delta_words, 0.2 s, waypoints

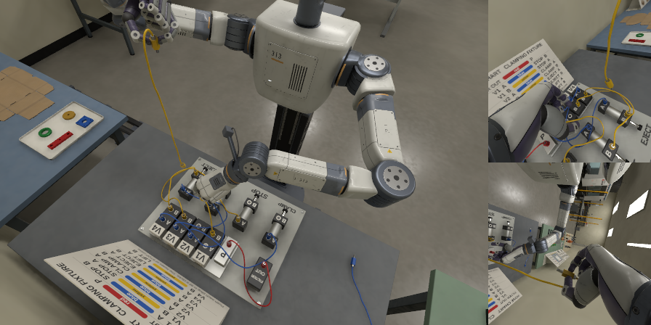R -163 282 470, 14 58 -81, 98 0 17, 3, tips 18 33 107, 19 57 108, 7 45 62, -10 44 56, -22 42 51. L -88 680 374, -17 94 30, 87 0 50, 21, tips 15 -22 124, 15 -72 125, 6 -44 74, -10 -41 66, -22 -39 59. Base. Camera 897, 3 82 57, 100 -3 0

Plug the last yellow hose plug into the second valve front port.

R right 0 close 3t500511494i503488491m500500500r500500500l500501499 L close 1t500500500i500500500m500500500r500500500l501500499 B500500500
